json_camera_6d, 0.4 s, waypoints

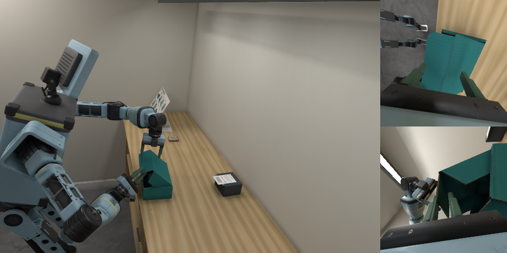R -242 229 1277, 65 -60 48, 39 79 47, 23. L -214 156 1355, -23 90 37, 95 12 29, 84. Base. Camera 1754, 10 -91 -41
{"right": {"position": [-0.242, 0.229, 1.277], "rotation": [0.659, 0.116, -0.743, 0.387, 0.795, 0.467], "gripper": 0.023}, "left": {"position": [-0.214, 0.156, 1.355], "rotation": [-0.221, -0.418, 0.881, 0.948, 0.121, 0.295], "gripper": 0.084}, "base": [0.000, 0.000, 0.000]}

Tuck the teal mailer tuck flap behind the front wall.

{"right": {"position": [-0.262, 0.248, 1.258], "rotation": [0.660, 0.114, -0.743, 0.387, 0.795, 0.466], "gripper": 0.026}, "left": {"position": [-0.212, 0.176, 1.366], "rotation": [-0.221, -0.420, 0.880, 0.948, 0.120, 0.295], "gripper": 0.081}, "base": [0.000, 0.000, 0.000]}
